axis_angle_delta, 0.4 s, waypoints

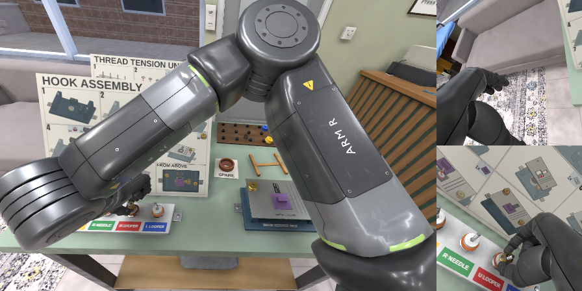R 413 21 52, 0 0 -100, 89 -46 0, 3, tips 15 34 124, 15 61 125, 7 44 69, -10 41 62, -22 40 56. L 419 370 312, 0 0 -100, -100 0 0, 96, tips 15 12 123, 21 -106 124, 4 -106 125, -13 -107 122, -28 -104 102. Base. Head -29 32. Camera 153 -41 416, 65 -41 -64, -48 -87 8

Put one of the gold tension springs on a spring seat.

right position: 0.0 0.0 0.0; gripper: 0.6; thumb: 0.0 -0.1 0.0; index: 0.0 0.1 0.0; middle: 0.0 0.0 0.0; ring: 0.0 0.0 0.0; little: 0.0 0.0 0.0
left position: 0.0 0.0 0.0
base: 0.0 0.0 0.0
head: 0.1 0.0
